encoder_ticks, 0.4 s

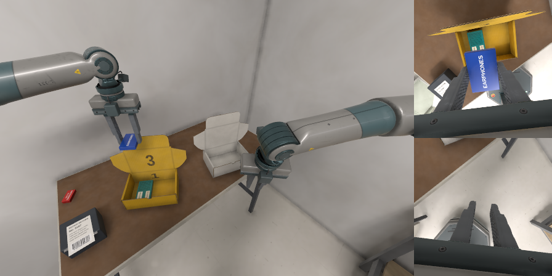R joints 102 44 -106 139 -104 83 -72, 473 -198 228, 26 -6 -96, -21 -98 0, 28. L joints 106 41 -95 98 -78 94 -122, 616 238 342, 0 0 -100, 2 -100 0, 54. Torso joints 815. Base. Camera 139 -3 704, 79 -6 -61, -8 -100 0
3213,2554,847,3631,863,2997,1227,28,3253,2518,969,3162,1165,3115,655,54,815,0,0,2048

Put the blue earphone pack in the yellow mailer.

3212,2555,847,3630,863,2996,1225,28,3253,2517,969,3159,1165,3116,654,51,815,-12,8,2052
